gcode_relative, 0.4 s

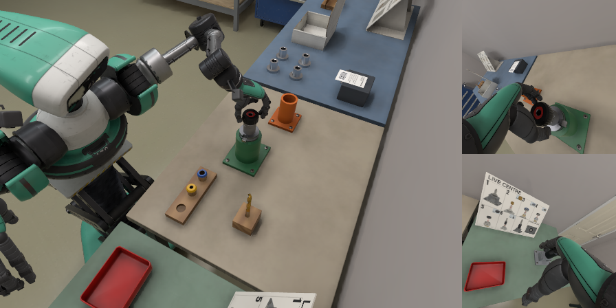R 414 -294 1234, 0 0 -100, 93 -36 0, 96, tips 15 -12 123, 21 106 124, 4 106 125, -13 107 122, -28 104 102. L 462 326 1073, 0 -1 -100, -53 -85 1, 57, tips 15 -11 124, 24 -83 126, 7 -83 126, -10 -40 66, -21 -39 60. Base. Camera 796 -253 1708, -36 52 -78, 81 59 1

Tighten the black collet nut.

T2 G91 G1 X0.0 Y1.0 Z0.8 A0.2 B-0.3 C40.6 S57.3
